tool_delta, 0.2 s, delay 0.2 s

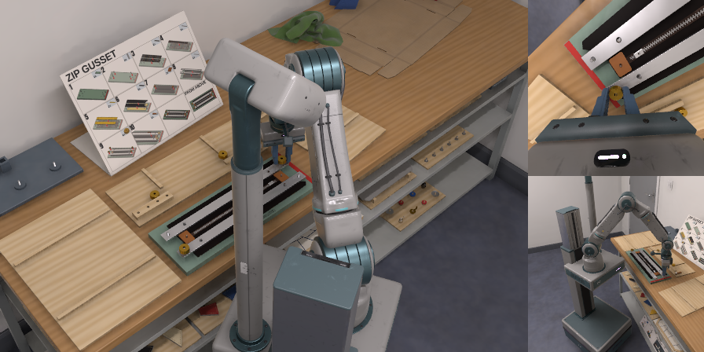R 52 1331 1348, 1 100 1, -97 1 -22, 24. Base. Camera 1379, 0 72 69, 100 0 0

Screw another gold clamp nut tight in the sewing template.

R501502500500501610492 B500500500
